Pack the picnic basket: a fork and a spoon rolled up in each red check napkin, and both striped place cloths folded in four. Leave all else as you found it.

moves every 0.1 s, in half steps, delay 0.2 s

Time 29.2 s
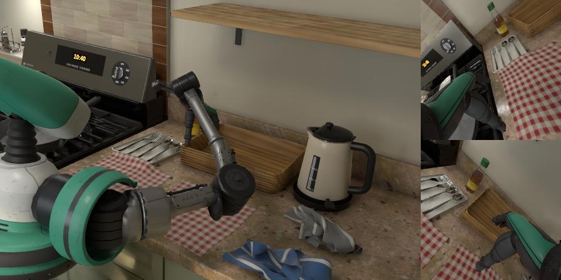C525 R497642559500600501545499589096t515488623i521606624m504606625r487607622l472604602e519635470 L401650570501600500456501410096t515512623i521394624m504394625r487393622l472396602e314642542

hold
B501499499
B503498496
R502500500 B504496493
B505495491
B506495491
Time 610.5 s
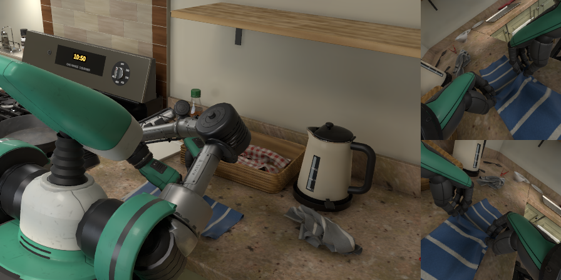C525 R481669513511598515593495464001t517542623i522557625m504558625r488553622l473555609e513597466 L497669536491598484430505571000t516458623i521443625m504444624r487448621l473446609e413651535

R500484498e490482492 L500484500
R500488500e494488493 L500486500
R500492500 L500492500
hold
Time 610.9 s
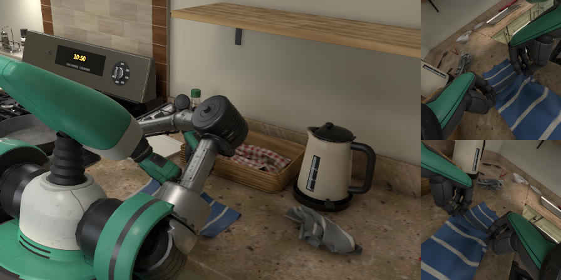C525 R481665513511598515593495464001t517542623i522557626m504558625r488553622l473554609e510592463 L497664536491598484430505571000t516458623i521443625m504444624r487448621l473446609e414649535

hold
hold
R500494500 L500494500
R500488500 L500488500
R502478500500498500500 L498476500500498500500
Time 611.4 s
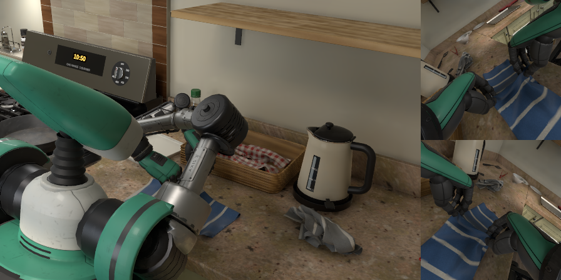C525 R481664513511598515593495464001t517542623i522557626m504558625r488553622l473554609e510591463 L497664536491598484430505571000t516458623i521443625m504444624r487448621l473446609e415649535

R502468500500496500500e496476482 L498468502500496500500
R502456498500496500500e488462474 L498458502500494500500
R502450500500496500500e491466475 L498452502
R502450500500494500500 L498448502500496500500
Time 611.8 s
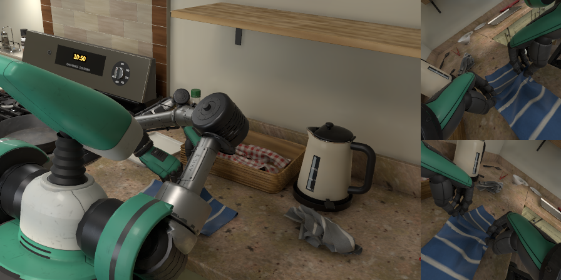C525 R481660514511598515594495466001t517542623i522557626m504558625r488553622l473554609e510589461 L497659537491598484428505570000t516458623i521443625m504444624r487448621l473446609e415646536

R504450499500494500500 L498448502500494500500
R504450501500494500500 L499450504500494500500
R502450502500494500500 L499450504500494500500
R504450501500490498500 L497452505500490500500
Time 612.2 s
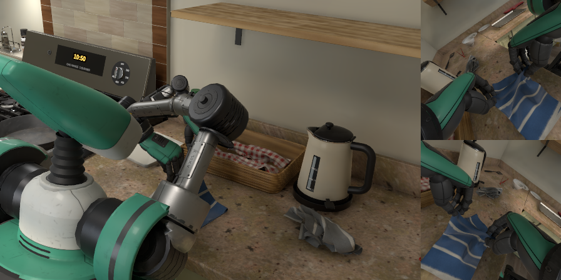C525 R482649513510598516595495469001t517542623i522557626m504558625r488553622l473554609e509583456 L497649537492598483426505567000t516458623i521443625m504444624r487448621l473446609e416641536

R508452500500486498500 L495452507500486498500e491474506
R513456503500482498500 L494454509500480498500
R515458505500478498500 L492456512499476496500
R517458505499474496500 L493456514499474496500
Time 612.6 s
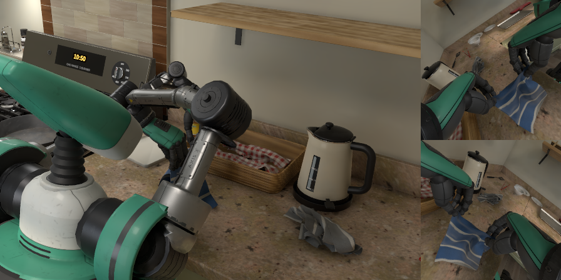C525 R483639514510598516597494476001t517542623i521557626m504558625r488553622l473554609e511580452 L496638538494598483421506561000t516458623i521443625m504444624r487448621l473446609e416635537

R517458505499472496500 L493458514499474496500
R517458505499472496500m500493497e516488470 L491460514499472496500
R518462507499472496500 L491462514499472496500
R518468509501474496500 L491468514499474496500
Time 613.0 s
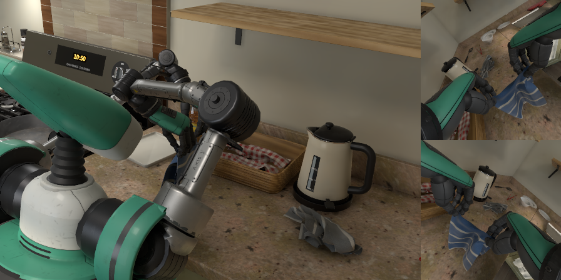C525 R487630515509598517600492494001t517542623i521557626m504557625r488553622l473554609e515579447 L495629541499598481411508546000t516458623i521443625m504444624r487448621l473446609e412632538

R518476510501474494500 L492476512501474494500
R517484513501472494500 L494482511501472494500
R517488515501472494500 L492486512501474494500
R520488516501474494500 L492488512501474494500
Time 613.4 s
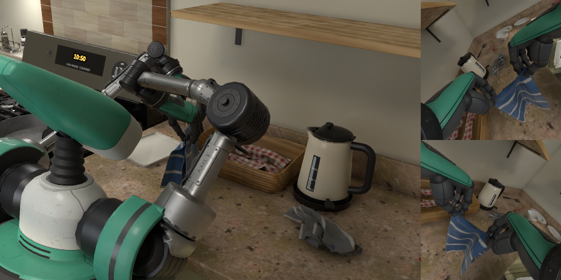C525 R491623517509598519598488514000t518542623i521557626m504557624r488552622l473554609e518577441 L493622544507598482404512527000t515458623i521443625m504444624r487448621l473446609e407631540

R520488516501474494500 L492488512501474494500
R520490516503474493500 L494488511501474494500
R520490516503474493500e530516486 L494490511503474493500
R519488514503474493500 L494490511503472493500e470498504
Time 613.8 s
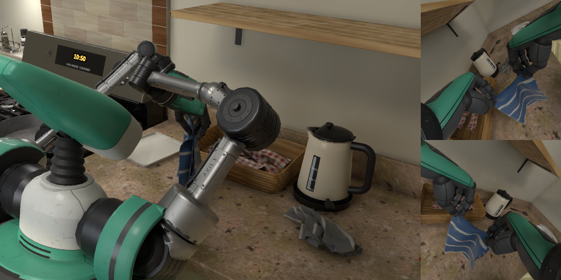C525 R495620520510597521593483534000t518542623i521558626m504557624r488552622l473554609e523579438 L492620547515598484402516508000t515458623i521443625m504444624r487448621l473446609e401632541

R519488514501472494500 L492490510501472494500e468498503
R520488516501472494500 L492488510500474492500
R520488516503474493500 L494488511503474493500
R518492519503474495500 L496490511503474493500
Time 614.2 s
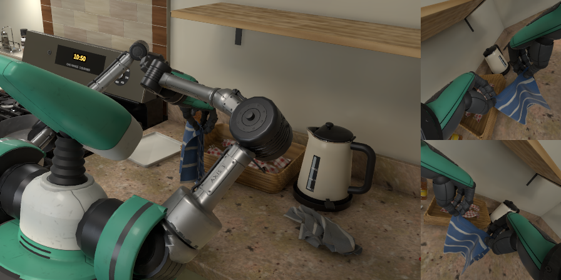C525 R499618524511597524583478551000t519542623i521558626m504557624r488552622l473554609e529582434 L491617549522597489403521488000t515458623i521443625m504444624r487448621l473446609e395632542

R519492523505474495500 L496492511503474493500
R520494527505474495500 L497494513505474493500
R520494529507474494500 L499494513507474494500
R520494529507474494500 L499494513507474494500
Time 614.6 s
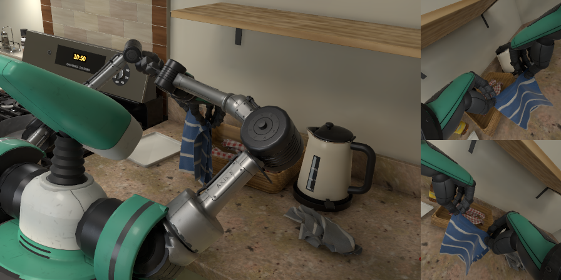C525 R503616528510596527571474566000t519542623i521558626m504556624r488552622l473554609e534585431 L491615552529596495408527470000t515458623i521443625m504444624r487448621l473446609e391632542

R520494529507474494500 L500494512505474495500
R519496531507472494500r500499499 L500494512505474493500
R521496530507474494500 L500494512507474493500
R519494531507474494500 L500494512507474494500
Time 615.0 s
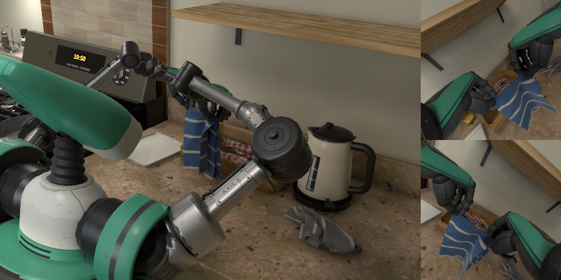C525 R507614535509594533555468577000t519542623i521558626m504556624r488552622l473554609e538590430 L491614555533594505417532454000t515458623i521443625m504444624r487448621l473446609e388632542

R518494529507474494500 L500494510507474494500
R518496527507476494500 L500496510505476495500
R517496523505480495500 L500496510505480495500
R511496516504486497500i499481492 L501498506504486497500
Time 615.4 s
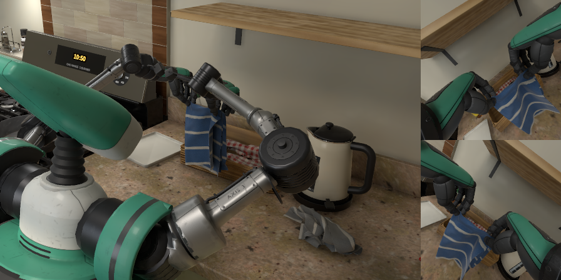C525 R511613542506592538538462585000t520542623i521558626m504556624r488551621l473554609e542595429 L491613559536592516429538440000t515458623i521443625m504444624r487448621l473446609e388631542

R506498509504492499500 L499498504502492500500
R503498504502496500500 L498498502502496500500
hold
Rt497526487
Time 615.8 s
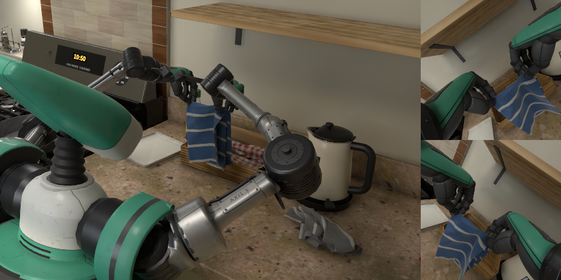C525 R514613546504591541527459587000t522542623i524557626m504556624r488551621l473554609e544597429 L491613561536591522437541434000t515458623i521443625m504444624r487448621l473446609e389630542

hold
R500500500
hold
hold
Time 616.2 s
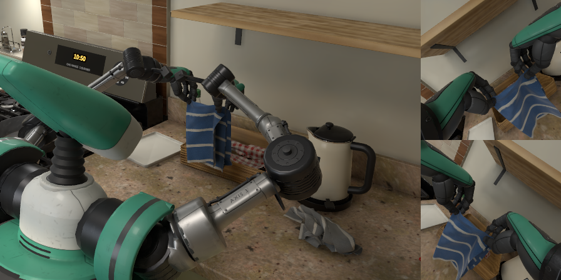C525 R514613546504591542526459587000t522542623i525557626m504556624r488551621l473554609e544598429 L491612561536590523438542434000t515458623i521443625m504444624r487448621l473446609e389630542

hold
hold
hold
hold
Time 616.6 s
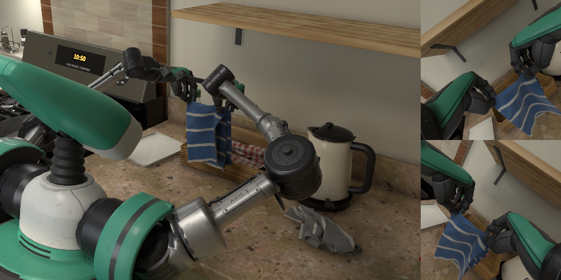C525 R514613546504591542526459587000t522542623i525557626m504556624r488551621l473554609e544598429 L491612561536590523438542434000t515458623i521443625m504444624r487448621l473446609e389630542

hold
hold
hold
hold
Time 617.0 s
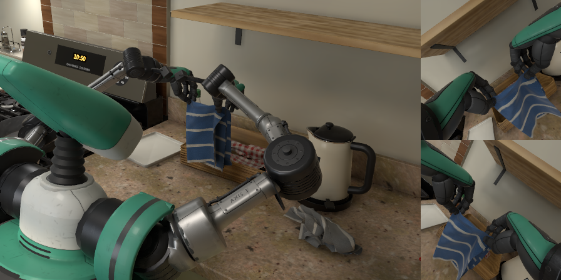C525 R514613546504591542526459587000t522542623i525557626m504556624r488551621l473554609e544598429 L491612561536590523438542434000t515458623i521443625m504444624r487448621l473446609e389630542

hold
hold
hold
hold
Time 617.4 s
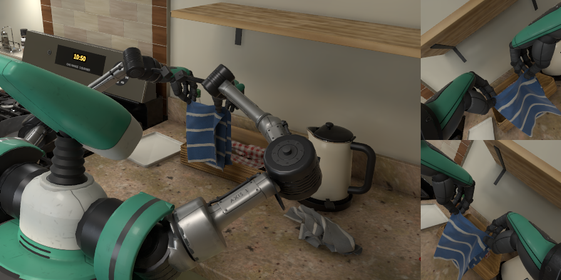C525 R514613546504591542526459587000t522542623i525557626m504556624r488551621l473554609e544598429 L491612561536590523438542434000t515458623i521443625m504444624r487448621l473446609e389630542

hold
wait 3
L500498500
R502500502 L502498500
R507500503502500502500 L506496501502500502500e502488500
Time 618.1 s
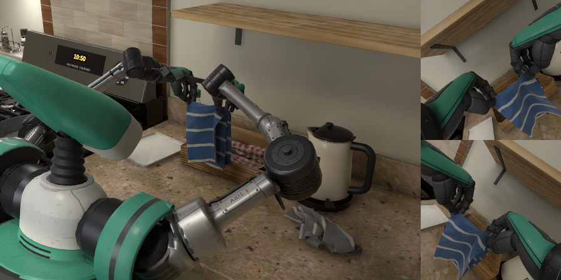C525 R514613546504591542526459587000t522542623i525557626m504556624r488551621l473554609e544598429 L491612561536590523438542434000t515458623i521443625m504444624r487448621l473446609e389630542

R509500504505500503500 L511496504505500503500e508490500
R511498504507500503500e503502493 L515494505505500503500e514492499
R515498505507500503500 L517494505507500503500
R516496507507500503500 L517490505507500503500
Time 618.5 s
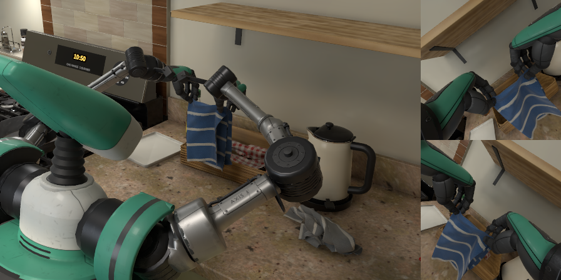C525 R516613547503590544527457586000t522542623i525557626m504556624r488551621l473554609e544598429 L493612561535590525437542435000t515458623i521444625m504444624r487448621l473446609e390629542

R514502507507500503500 L517494505507500503500
R512500508505500503500 L515494505507500503500
R511500506505500503500 L511494506
R509498502 L509494502502500502500
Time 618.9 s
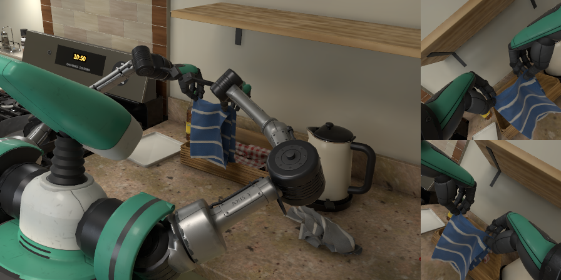C525 R519613548501588548528454584000t522542623i525557626m504556624r488551621l473554609e545599428 L496610563533590529436544437000t515458623i521444625m504444624r487448621l473446609e394627541

R504498501502500502500
L502498500502500500500
L500500500
hold
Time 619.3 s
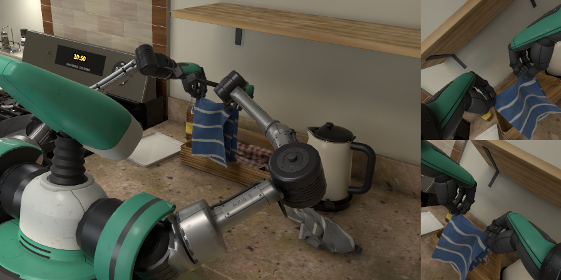C525 R520612549499587550528453583000t522542623i525557626m504556624r488551621l473554609e546601427 L498610563532590531436544437000t515458623i521444625m504444624r487448621l473446609e396626541

hold
hold
hold
hold
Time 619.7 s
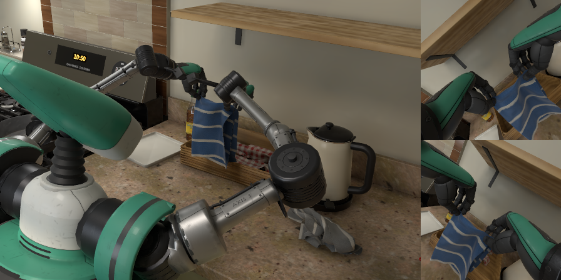C525 R520612549499587550528453583000t522542623i525557626m504556624r488551621l473554609e546601427 L498610563532590531436545437000t515458623i521444625m504444624r487448621l473446609e396626541

hold
hold
R500498498 L500496500
R500496498e500506502 Le505502503
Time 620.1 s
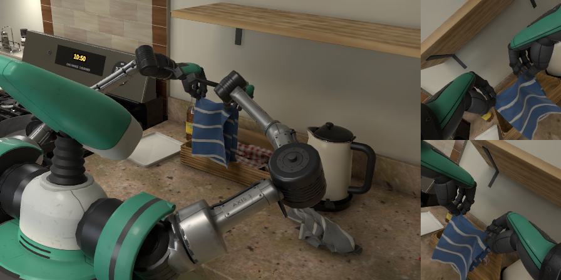C525 R520612549499587550528453583000t522542623i525557626m504556624r488551621l473554609e546601427 L498610563532590531436545437000t515458623i521444625m504444624r487448621l473446609e396626541

Re501514504 L500496498e507508505
Re501522506 Le511516506
R500494502e502522508 L500494500e514516507
Re500526510 Le516518509
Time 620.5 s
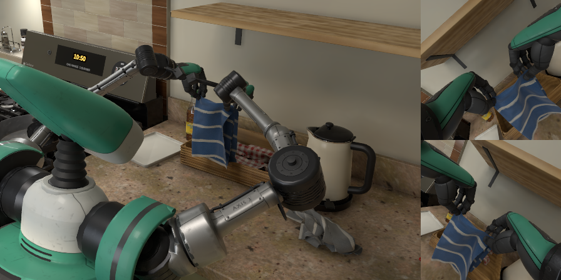C525 R520612549499587550528453583000t522542623i525557626m504556624r488551621l473554609e546602428 L498610563532590531436545437000t515458623i521444625m504444624r487448621l473446609e397627542

Re500532510 Le518520509
Re502536512 Le520524510
Re501534514 Le522522508
Re501534514 Le522520508
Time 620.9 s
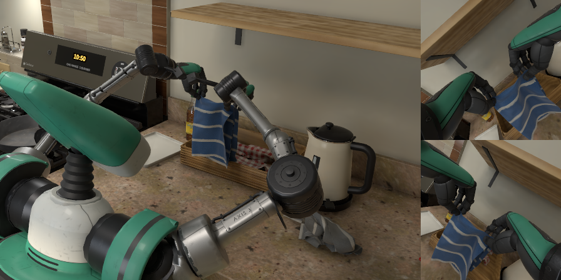C525 R520612549499587550528453583000t522542623i525557626m504556624r488551621l473554609e546608430 L498610563532590531436544437000t515458623i521444625m504444624r487448621l473446609e400631543

Re501534516 L498498500e522522508
Re501532516 Le520520506
R500498500e499528515 L500498500e517516505
Re499524513 Le515514503
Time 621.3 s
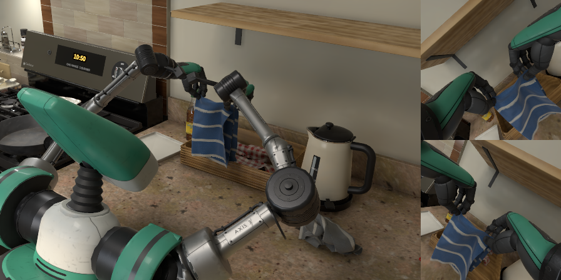C525 R520612549499587550528453583000t522542623i525557626m504556624r488551621l473554609e547616433 L498609563532590531436544437000t515458623i521444625m504444624r487448621l473446609e405636545

R500502500e500520510 L500500500e513512503
R500500500e499512506 L500500500e509508502
hold
L500500498
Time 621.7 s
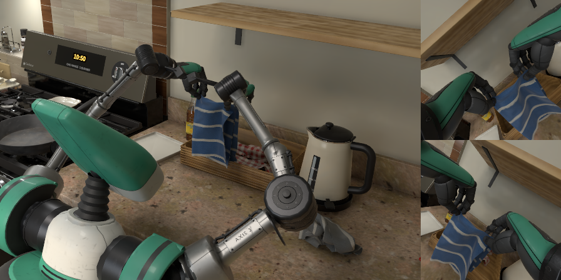C525 R520612549499587549528453583000t522542623i525557626m504556624r488551621l473554609e547621435 L498609563532590531436544438000t515458623i521444625m504444624r487448621l473446609e408639546

L500498498
R500502500
hold
hold
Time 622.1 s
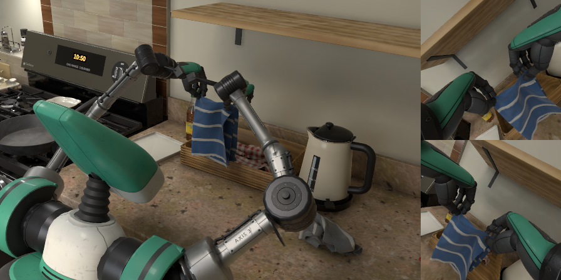C525 R520612549499587550528452583000t522542623i525557626m504556624r488551621l473554609e546621436 L498609563532590531436545438000t515458623i521444625m504444624r487448621l473446609e409639546

hold
hold
hold
hold
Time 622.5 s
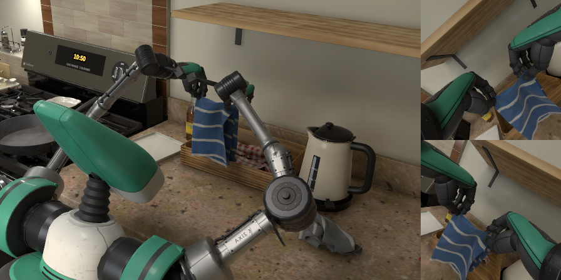C525 R520612549499587550528453583000t522542623i525557626m504556624r488551621l473554609e546621436 L498610563532590531436545438000t515458623i521444625m504444624r487448621l473446609e409639546

hold
hold
hold
hold
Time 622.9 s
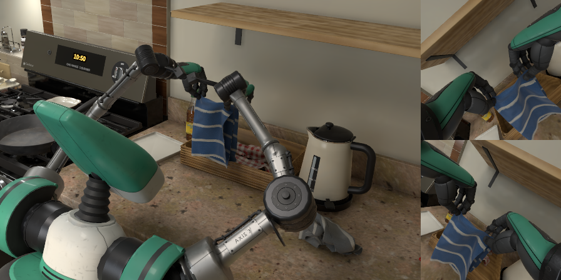C525 R520612549499587550528453583000t522542623i525557626m504556624r488551621l473554609e546622436 L498610563532590531436545437000t515458623i521444625m504444624r487448621l473446609e409639546

hold
hold
hold
hold
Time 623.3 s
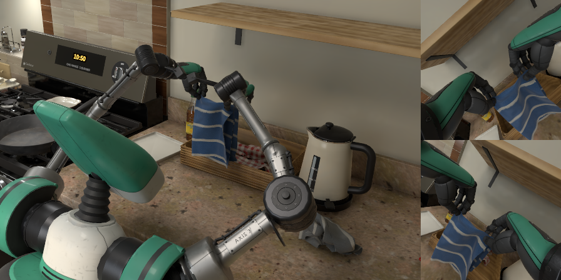C525 R520612549499587550528453583000t522542623i525557626m504556624r488551621l473554609e546622436 L498610563532590531436545437000t515458623i521444625m504444624r487448621l473446609e409639546

hold
hold
hold
hold
hold
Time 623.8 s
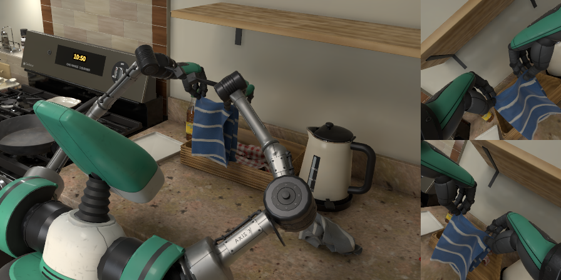C525 R520612549499587550528453583000t522542623i525557626m504556624r488551621l473554609e546622436 L498610563532590531436544437000t515458623i521444625m504444624r487448621l473446609e409639546

hold
R502500502 L502500502
R507500505502500498500 L505500505502500500500
R512498510504500497500 L512500510504500499500
R517498515504500497500 L520498516504500497500
R525500521505502497500 L527498523505502497500
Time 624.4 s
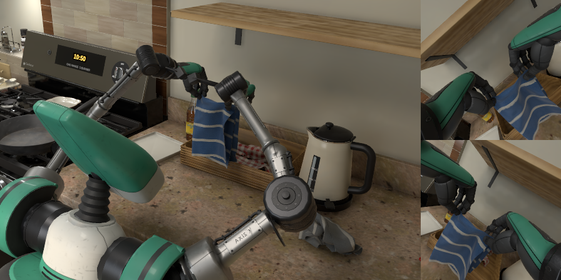C525 R521612550500586550528452583000t522542623i525557626m504556624r488551621l473554609e546622436 L499610564532589532436545438000t515458623i521444625m504444624r487448621l473446609e409639546

R532500528507502496500 L532500528507502494500
R539498533509500496500 L537500533509500494500
R542498536509500494500 L542500534509500494500t501494498
R542498536511502494500 L544498536509502494500
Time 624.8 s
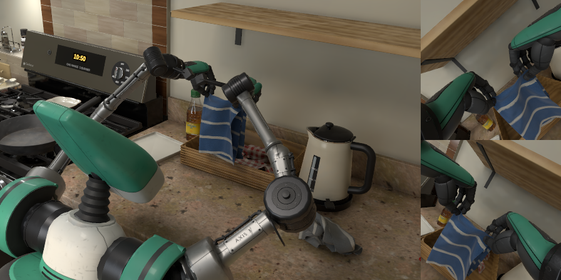C525 R527612555502584554527448581000t522542623i525558626m504556624r488551621l473554609e547623438 L505609570535587535437549440000t515458623i521444625m504444624r487448621l473446609e412640545

R542500536511502494500 L542498536509502494500t501492498i500506498
R544498536509502494500 L542498536511500494500t501490496i499507497m500502499
R544498536509500494500 L542498536511500494500t502488496i499508497m500503499
R542498536511500494500 L542500536511502494500t502487495i499509497m500504499
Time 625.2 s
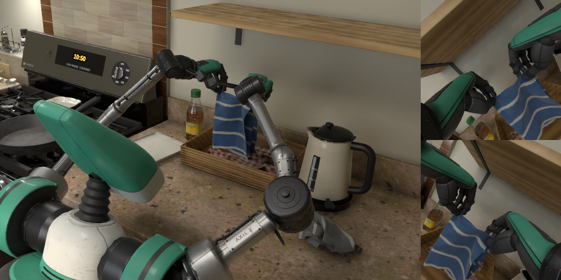C525 R537612563507580559526441577000t522542623i525558626m504556624r488551621l473554609e547625441 L515609578538583540438555444000t515457623i521443625m504444624r487448621l473446609e417640544

R542500536511502494500 L542500536511502492500t502485494i500511496
R540500535511502494500 L540500535511500492500l500501500
R537502531511502494500 L537502531509500492500m500505498e518498490
R534504528511502494500 L533504530509500494500r500501500
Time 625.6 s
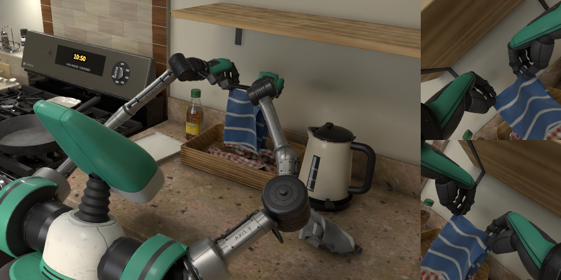C525 R546612571510576564523435572000t522543623i525558626m504556624r488551621l473554609e547628446 L524609586542578546440562449000t515456623i521443625m504444625r487448621l473446609e423641542

R530506527509500494500 L530504527511502494500
R528508527509500494500 L528508525511502494500t502485494
R526510525511502494500 L525512523511500494500
R525512521511502494500 L525512523509500494500t501491497i499508498m500503499
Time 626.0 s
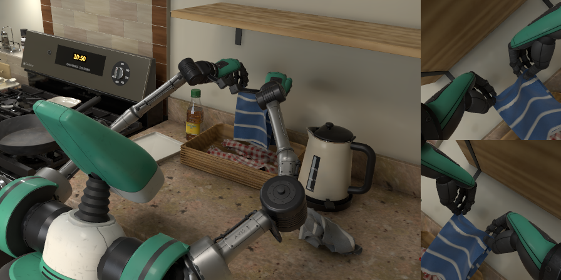C525 R554612578514571569521430568000t522543623i525558626m504556624r488551621l473554609e546630450 L532610592546573550443568454000t515456623i522443625m504444625r487449621l473447609e427641539

R523512522509500494500m501494497 L525512521509500492500t501496498i499506498m500502499
R523510522509502496500 L524510519511502492500t501495498
R523512522511502496500 L523512522511502494500l500501500
R525512521511502494500 L523512524509500494500
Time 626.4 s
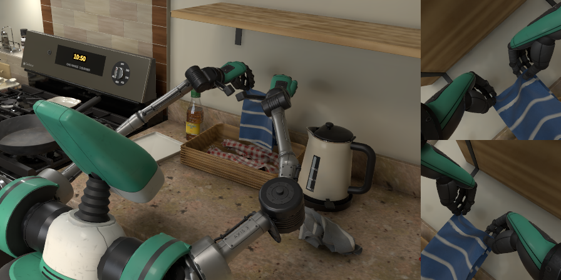C525 R559615583517565574518424563000t522543623i525558626m504556624r488551621l473554609e546633453 L537612597549567555446573459000t515457623i522444626m504444625r487449621l473447609e431643538

R525510521509500494500 L523512522509500494500
R522510520509500494500 L522510520509500494500
R518508519509502494500 L520510518509502494500
R517508515507502496500 L515508513507502496500
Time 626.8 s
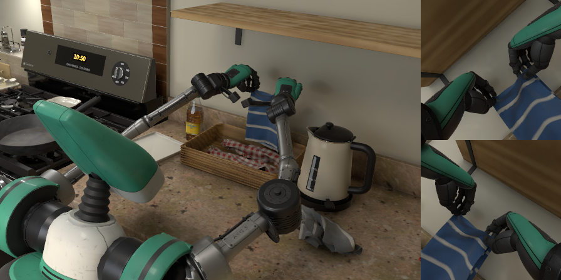C525 R565617588520559578515419557000t522543623i525558626m505556624r488551621l473554609e545637456 L543615602552561559449578464000t515457623i522444625m504444625r487449621l473448609e435644536

R513504512505500497500 L511506512505500497500
R507502507504500497500 L507502507
R505502503 L505500503502500498500
R502500502502500500500
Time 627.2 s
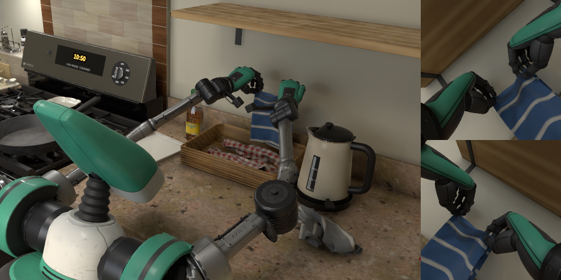C525 R568619591522555580513416553000t522543623i525558626m505556624r488551621l473554609e544639459 L546617605554557561451581468000t515457623i522444625m504444625r487449621l473448609e438645534

hold
hold
L500498500
hold
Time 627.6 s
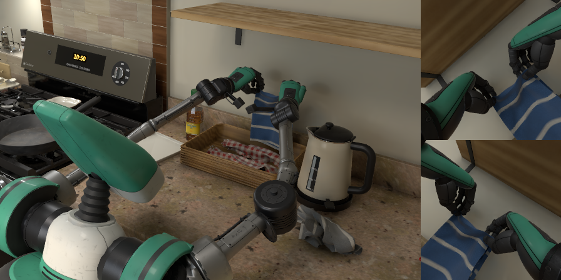C525 R569619592523554581513416553000t522543623i525558626m505556624r488551621l473554609e544639460 L546616606555557562451581469000t515457623i522444625m504444625r487449621l473448609e439645533

hold
hold
hold
hold
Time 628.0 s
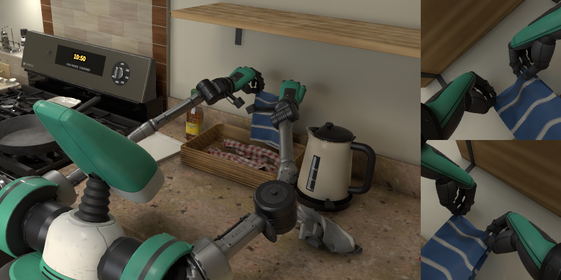C525 R569619591523554581513416553000t522543623i525558626m505556624r488551621l473554609e544639460 L546616606555557561451581468000t515457623i522444625m504444625r487449621l473448609e440644533

hold
hold
hold
R500500500 L500502498
R500502500 L500504498
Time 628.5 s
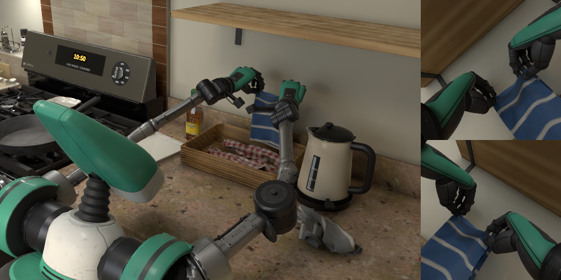C525 R569619592523554581513416553000t522543623i525558626m505556624r488551621l473554609e544639460 L546616606555557561451581468000t515457623i522444625m504444625r487449621l473448609e440644533

R500508500500498500500 L500508500500498500500
R502512502 L500512500500496500500
R502516502498496498500 L500518500500496500500
R502518502 L500520500498496498500
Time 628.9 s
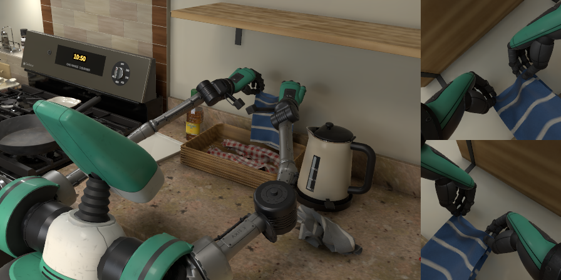C525 R569620592522554581513416553000t522543623i525558626m505556624r488551621l473554609e544640460 L547617606555557562451581468000t515457623i522444625m504444625r487449621l473448609e439645533

R502518502498496500500 L498520500498496498500
R502520502498496500500 L500518498498496500500
R500518500 L497520496
R497518496498498500500 L496518493498498500500
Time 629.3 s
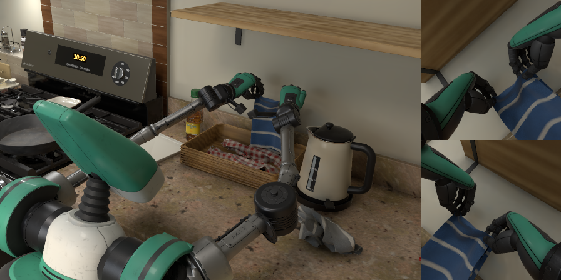C525 R569624592520555581511417554000t522543623i525558626m505556624r488551621l473554609e544641460 L547622606553557563453581466000t515457623i522444625m504444625r487449621l473448609e438648535

R494516491496498501500 L494516491498498500500
R491512487496498501500 L493512487496498501500e482506512
R489512486496498503500 L490510484e480506514
R489510484 L489510484496500503500t501493498i499506498e482508514
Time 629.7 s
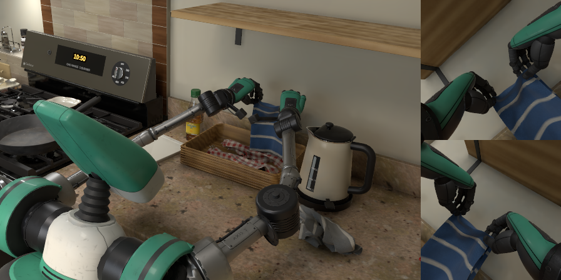C525 R569628592519557580510418556000t523543623i525558626m505556624r488551621l473554609e546642459 L546626605552558563453581464000t515457623i522444625m504444625r487449621l473448609e437652537

R488510482496500501500 L489510484t501494498e484510513
R490512482494500501500 L489512484495500503500e486510511
R489508484496498503500 L490510482495500503500
R489508484496500503500 L489510484496500503500
